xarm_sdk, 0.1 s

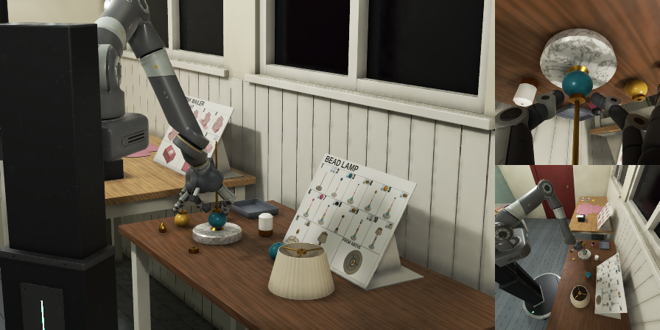R 620 -36 101, 53 0 -85, 0 100 0, 41, tips 0 -33 175, 30 120 161, 0 31 178, -30 123 159. Base. Camera -1378 -1000 749, 90 38 -23, 39 -92 0
arm.set_servo_cartesian([620.3, -36.2, 100.8, 180.0, 32.1, 179.9])
arm.set_gripper_position(228)
arm.move_thumb(0.0, -32.9, 175.4)
arm.move_index(30.3, 119.7, 161.4)
arm.move_middle(0.0, 31.3, 177.7)
arm.move_ring(-30.3, 122.9, 158.6)
base.move(0.0, 0.0, 0.0)

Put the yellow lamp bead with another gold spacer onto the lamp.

arm.set_servo_cartesian([592.7, -35.0, 104.6, 180.0, 32.1, 179.4])
arm.set_gripper_position(267)
arm.move_thumb(0.0, -38.9, 175.3)
arm.move_index(30.3, 124.4, 156.8)
arm.move_middle(0.0, 37.3, 177.7)
arm.move_ring(-30.3, 124.2, 157.7)
